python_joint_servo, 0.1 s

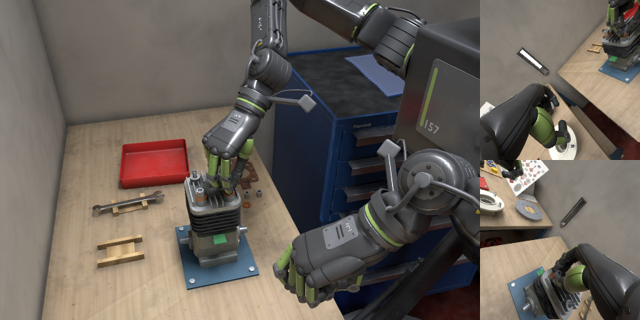R joints 125 54 -133 130 54 -40 67, 446 -158 204, 11 5 -99, 89 44 13, 3, tips 15 38 124, 24 56 125, 5 56 125, -10 42 56, -22 41 51. L joints 100 54 -93 128 67 -68 57, 434 135 233, 0 0 -100, -92 39 0, 18, tips 17 -23 106, 17 -70 108, 6 -44 74, -10 -40 66, -21 -39 60. Torso joints 432. Base. Camera 666 440 706, -31 -76 -57, -93 38 0
right.servo_j([2.188, 0.950, -2.316, 2.263, 0.939, -0.702, 1.175])
right.gripper.move(0.003)
right.move_thumb(0.015, 0.038, 0.124)
right.move_index(0.024, 0.056, 0.125)
right.move_middle(0.005, 0.056, 0.125)
right.move_ring(-0.010, 0.042, 0.056)
right.move_little(-0.022, 0.041, 0.051)
left.servo_j([1.749, 0.944, -1.630, 2.229, 1.174, -1.183, 0.988])
left.gripper.move(0.018)
left.move_thumb(0.017, -0.023, 0.106)
left.move_index(0.017, -0.070, 0.108)
left.move_middle(0.006, -0.044, 0.074)
left.move_ring(-0.010, -0.040, 0.066)
left.move_little(-0.021, -0.039, 0.060)
torso.move(0.432)
base.move(0.000, 0.000, 0.000)

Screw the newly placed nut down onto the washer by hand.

right.servo_j([2.067, 0.892, -2.180, 2.334, 0.772, -1.048, 1.566])
right.gripper.move(0.000)
right.move_thumb(0.017, 0.052, 0.119)
right.move_index(0.022, 0.048, 0.122)
right.move_middle(0.005, 0.051, 0.122)
right.move_ring(-0.011, 0.042, 0.056)
right.move_little(-0.021, 0.041, 0.051)
left.servo_j([1.747, 0.944, -1.631, 2.227, 1.172, -1.181, 0.987])
left.move_middle(0.007, -0.044, 0.074)
